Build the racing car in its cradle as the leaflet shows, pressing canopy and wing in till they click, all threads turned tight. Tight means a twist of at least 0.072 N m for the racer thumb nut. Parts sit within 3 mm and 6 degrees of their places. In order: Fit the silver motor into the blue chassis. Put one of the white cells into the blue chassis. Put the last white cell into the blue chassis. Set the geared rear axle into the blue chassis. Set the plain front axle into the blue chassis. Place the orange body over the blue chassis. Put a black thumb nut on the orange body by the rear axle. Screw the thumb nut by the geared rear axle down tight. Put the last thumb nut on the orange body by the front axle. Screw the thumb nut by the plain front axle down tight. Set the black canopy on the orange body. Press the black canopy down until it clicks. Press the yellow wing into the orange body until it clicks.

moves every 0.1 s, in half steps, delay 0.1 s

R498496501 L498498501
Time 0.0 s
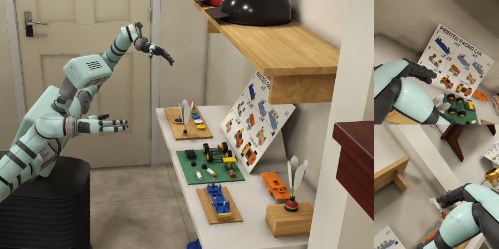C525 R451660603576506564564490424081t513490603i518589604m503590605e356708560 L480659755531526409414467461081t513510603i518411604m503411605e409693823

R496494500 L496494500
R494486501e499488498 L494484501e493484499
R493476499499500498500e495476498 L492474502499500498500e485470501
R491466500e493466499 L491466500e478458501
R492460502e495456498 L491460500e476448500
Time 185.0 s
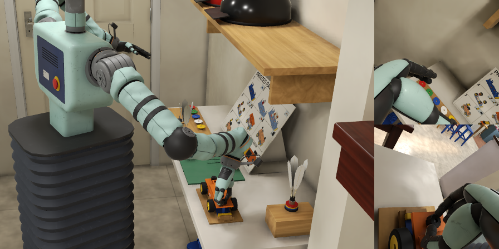C525 R537724589504600506442507419008t514524591i515553592m506536562e501656558 L460661774580526445454467417081t513510603i518411604m503411605e364591769

R500498500500522500500t501506498i501495497m500500497
R498498501500544500500t500503499i500498499
R498498501500572500500t500502499m500500497
R500498500500596500500
R500496500500608500500m500500497e494494492
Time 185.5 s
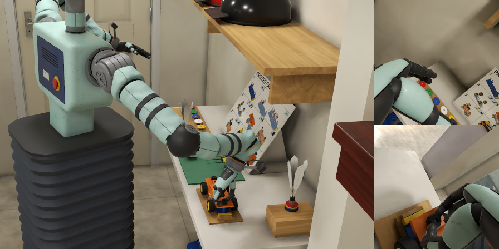C525 R537724590506600503413507451007t514525590i515553591m506537558e503654558 L460661774580526445454466418081t513510603i518411604m503411605e364591769

R498496501500612500500t501502499i501497498
R498498501502612499500t501503499i501496498m500500497
R500498500502610499500t501504499i501496498
R501496497500612500500i500495498m500500498
R501496497499612498500t501505498m500501498
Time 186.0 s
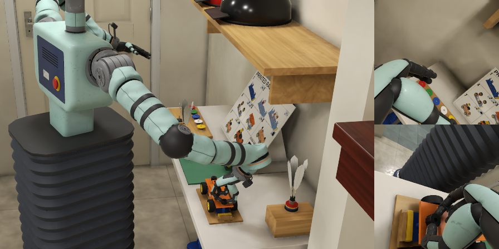C525 R538724590505600496415507552006t514525590i515552591m506537555e498652553 L460661774580526445454467418081t513510603i518411604m503411605e364590769

R499498498501612497500i501495498
R498498496501612497500t501507498i501494498
R498498496501612497500
R498498496501610497500
R498498496499602498500
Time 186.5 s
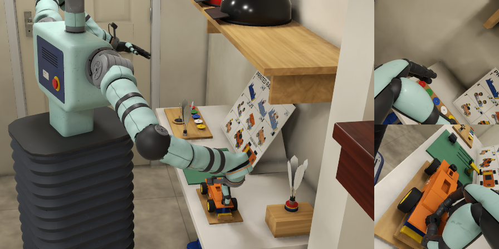C525 R538724589499600492506508599006t514526590i515552591m506538553e483647541 L459661774580526445454467418081t513510603i518411604m503411605e364590769

R498498496499592498500e481452478
R496500500501586497500e470484483
R493500503502584499500e432558492
R494498501502586499500e410604507
R496498497498596496500
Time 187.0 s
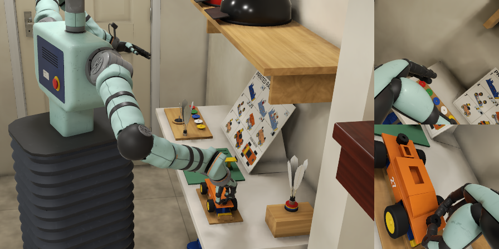C525 R538724589493600497580508559006t514526590i515552591m506538553e472645536 L460661774580526445454467418081t513510603i518411604m503411605e364590769

R496498497496602497500
R497496499496586497500
R500496500496560497500
R500498500497532499500
R500498500497512499500
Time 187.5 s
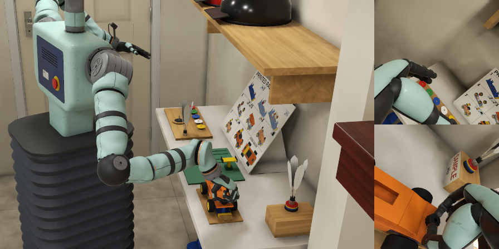C525 R537724589493600502599507489006t515526590i515552592m506538553e457670546 L459661774580526445454466418081t513510603i518411604m503411605e364590769

hold
hold
R498496501500494500500t501505498i501495498
R498496501500486500500t500502499i500498499
R500494500500472500500t500499500i500501500
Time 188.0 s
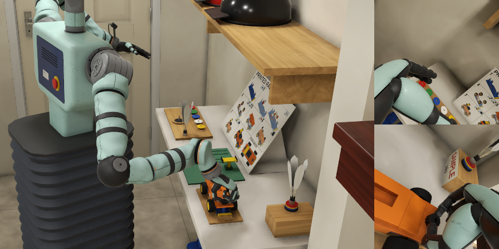C525 R537724589493600501599507489006t515526590i515552592m506538553e457672547 L459661774580526445454467417081t513510603i518411604m503411605e364590769

R503494501500454500500t500499500
R500494500500426500500t500498500i500502500
R498496501501404502500t500497501i500502500
R501496502501402502500t500497500i500502499e577384466
R503496501502408499500t500499500m500500501
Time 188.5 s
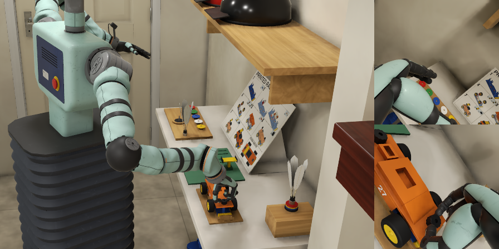C525 R537723589493600496586508551011t515523591i515555592m506538553e465654537 L459661774580526445454467417081t513510603i518411604m503411605e364590769

R504496498500410500500m500499505e572424503
R504494498500410500500i500501500m500500505
R501494502503406501500m500500505
R497496504503396501500m499500505
R497496504501390502500
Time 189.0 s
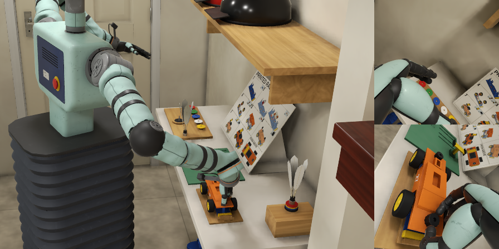C525 R538723589499600492516508598012t514522591i515557591m506537559e480643538 L459661774580526445454467417081t513510603i518411604m503411605e364590769

R497496504501388502500
R497496504501386502500m500500501
R496496502498386501500
R496496502498386501500
R497496499498386501500
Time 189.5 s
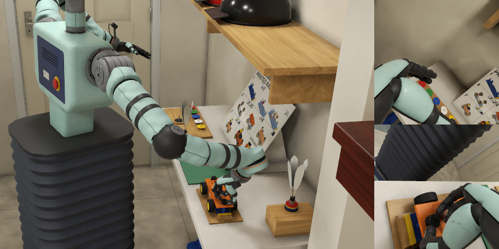C525 R538723590506600496422507562012t514522591i515557591m505537562e494650549 L460661774580526446455467417081t513510603i518411604m503411605e364590769

R497496499498388501500
R496496500498388501500
R497496499497388499500
R497498499497388499500
R497498499498396501500
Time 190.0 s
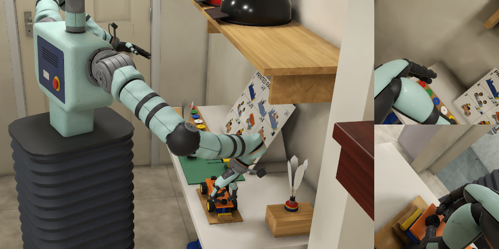C525 R537723590507600503408507462012t514522591i515557591m505537562e503652557 L460661774580526445455467417081t513510603i518411604m503411605e364591769

R499500498498420501500
R499500498500444500500e488518499
R497498499499472498500
R497498499
R499498498500500500500
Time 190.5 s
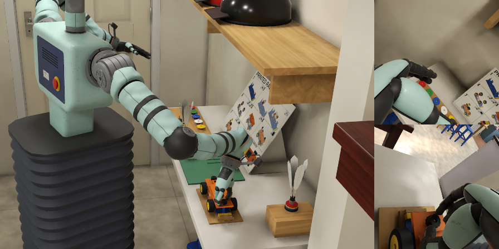C525 R537724590504600505442507419012t514522591i515557591m505537562e501656558 L459661774580526445454467417081t513510603i518411604m503411605e364591769

hold
hold
Rt500503500i500497500
Rt500505500i500495500
R497498499
Rt500498500i501495500
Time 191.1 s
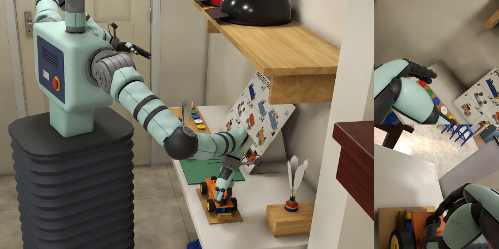C525 R537724589504600506442507419009t515524591i515555591m505537562e501656558 L460661774580526445454467417081t513510603i518411604m503411605e364591769

Rt500501498i501497498
R498498501500504500500t501509495i502491495m500500498
R498498501500522500500t502517492i503486492m500500497
R498498501500542500500t502517492i503485491
R498498501500570500500i503485492m500500497
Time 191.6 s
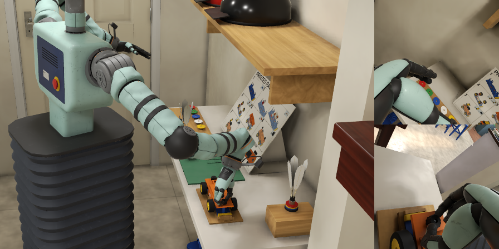C525 R537724589504600505433507426007t515525590i515552591m505537560e502655558 L460661774580526445454467417081t513510603i518411604m503411605e364591769

R499498503499594498500t502517492
R499498503500606500500t502518491i503484491m500500497
R500498500500610500500e487498486
R500498500500610500500i502483490m500500498
R500498500499610498500m500500498
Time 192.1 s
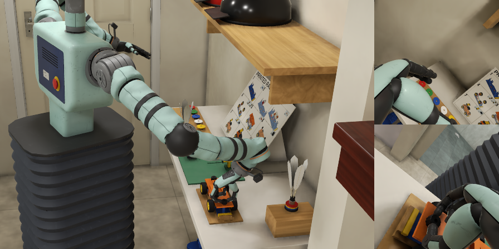C525 R538724590507600499401507510006t513526590i517552591m505537556e502652557 L460661774580526445454467418081t513510603i518411604m503411605e364591769

R500498500499610498500
R500498500502610499500m500500498
R499498498502610499500
R499498498499610498500
R499498498499610498500
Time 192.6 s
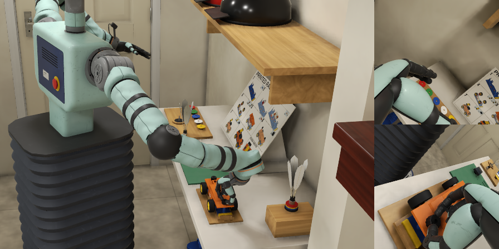C525 R538724590502600493461507592006t513526590i515552591m505537553e491649546 L459661774580526445454467418081t513510603i518411604m503411605e364590769

R498500496499608498500
R498498496501600497500
R498498496501588497500
R496500497499578498500e496452486
R495500498499568498500
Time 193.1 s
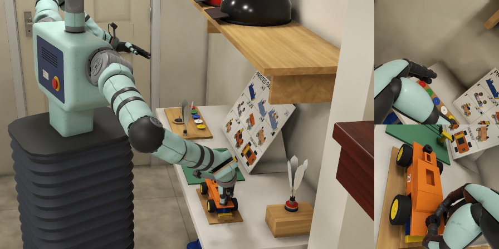C525 R538724589496600493552508585005t513526590i515552591m505537553e480640537 L459661774580526445454467417081t513510603i518411604m503411605e364590769

R494500501502564499500e463526491
R496500500502564499500t505517490i503484490m500501499
R496498497499564498500
R496498497497566499500
R499498498497566499500
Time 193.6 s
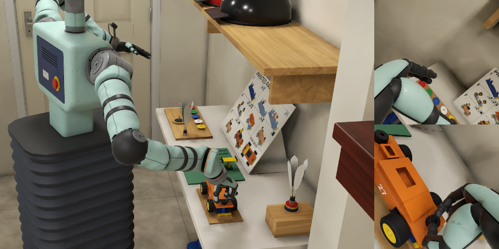C525 R538724589493600498592507539006t514526591i515552591m505538552e469648536 L459661774580526445454467417081t513510603i518411604m503411605e364590769

R499498498497564499500
R497498499497558499500
R497498499497546499500
R497498499497526499500
R497498499497510499500
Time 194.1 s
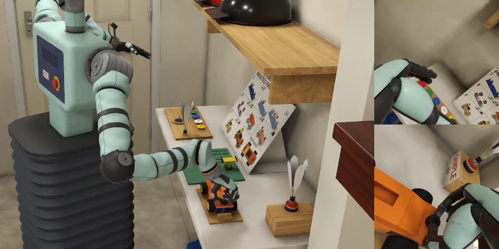C525 R537724589493600502599507489006t513526591i515552591m505538552e460666543 L459661774580526445454467417081t513510603i518411604m503411605e364590769

hold
hold
R499498498498520501500
R497498499498542501500
R497498499500554500500
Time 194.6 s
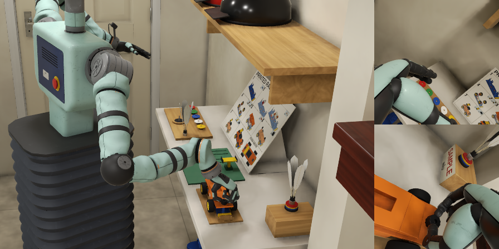C525 R537724589493600502597507476006t513526590i515551591m505538552e460670546 L459661774580526445454467417081t513510603i518411604m503411605e364590769

R497498499500560500500
R497498499498558501500
R497500499498548501500
R497500499498528501500t507518490
hold
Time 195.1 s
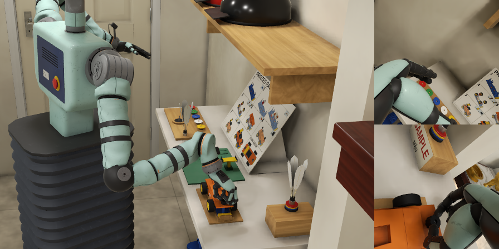C525 R537724589495600505575507434006t512526590i516552592m505538552e459685561 L460661774580526445454466417081t513510603i518411604m503411605e364590769

hold
R496500497500514500500
R495500498500530500500
R496500500498540501500
R496500500498544501500e507534567
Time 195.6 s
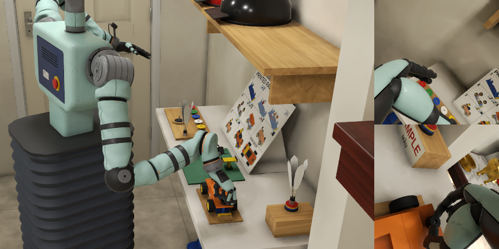C525 R537724589496600506564507423006t512526590i516552592m505538552e459689567 L459661774580526446455466417081t513510603i518411604m503411605e364590769

R496500500500542500500
R496500500500534500500
R496500500498520501500
Rt510518490
hold
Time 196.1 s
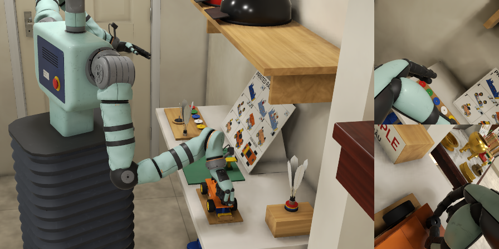C525 R537724589498600506540507409006t510526590i516552592m505538552e460695581 L460661774580526445455466417081t513510603i518411604m503411605e364590769

hold
R497500499501490502500t506510496i501491496
R497498499501480502500t499500500i500499500
R497498499500476500500t500499500i500501500
R499498498500478500500t499498500i500502500e497482457
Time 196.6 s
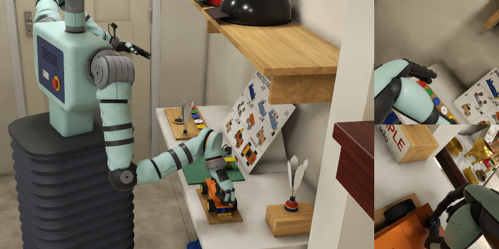C525 R537724589497600506549507413007t510526590i516552592m505538552e460694578 L459661774580526445454467418081t513510603i518411604m503411605e364590769

R499496498500482500500t500497500i500503500
R499490498500488500500t500496500i500503500
R500474500500494500500i499504500m500500502
R497462508500496500500t502498500m500499505
R487468539506486499500t503499500i499502500
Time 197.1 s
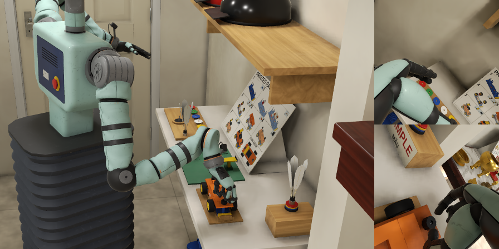C525 R537720589496600505560507420013t510521590i515557592m505538553e460691572 L459661774580526445454467417081t513510603i518411604m503411605e364590769

R478482570511474499500t503500500m500500505e494504505
R472492586513466498500t502500500i499500500m500500505e495500498
R471496593514464498500m500500505e495500498
R470498596514464498500t501500500e498500501
R470498596516464497500e502498499
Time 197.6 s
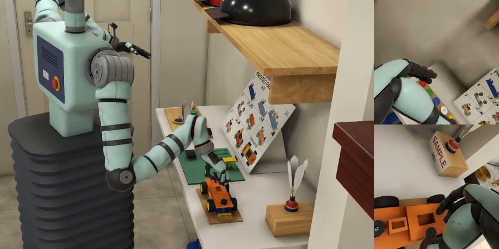C525 R531717611495599514579512440014t513521590i514558592m505537562e458692574 L459661774580526445454467418081t513510603i518411604m503411605e364591769

R470498596517462494500
R471500598517462494500
R471500598517464494500
R470498596516464492500e521500503
R470498596516464492500e526498503
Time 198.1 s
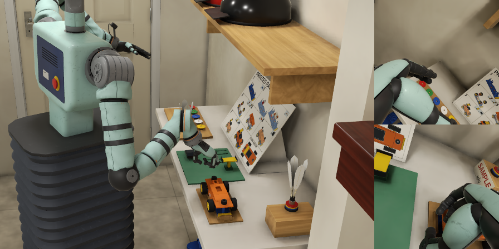C525 R523717638494596526595513472014t514521590i514558592m505537562e460693575 L459661774580526445454467417081t513510603i518411604m503411605e364590769

R470498596516464492500e527500510
R470500596517464490500e528500513
R472500595516464488500e528502518
R473502588516468488500e526502518
R476508575515472491500e526500517
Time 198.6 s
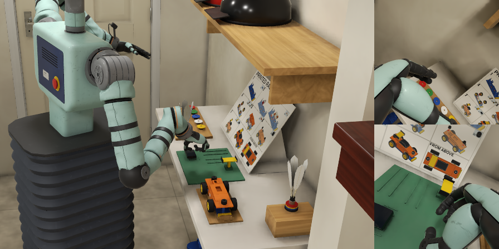C525 R515717665493593536600505506014t514521590i514558592m505537562e467693579 L459661774580526445454467417081t513510603i518411604m503411605e364590769

R483516552511480495500e519498511
R491518528507488497500
R496510511
R498502501
hold
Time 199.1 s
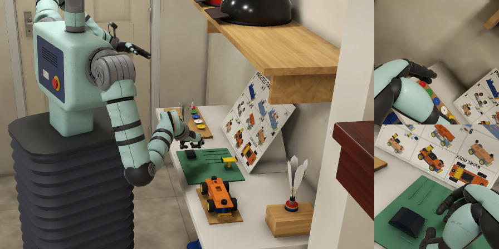C525 R512721676492591541598500519014t514521590i514558592m505537562e471693582 L459661774580526445454466418081t513510603i518411604m503411605e364590769

hold
Rt501500501i500501501
Rt501495507i499507508
Rt500484513i498519513
Rt501475512i499525510
Rt498475506i500520504
Rt498483500i501511499
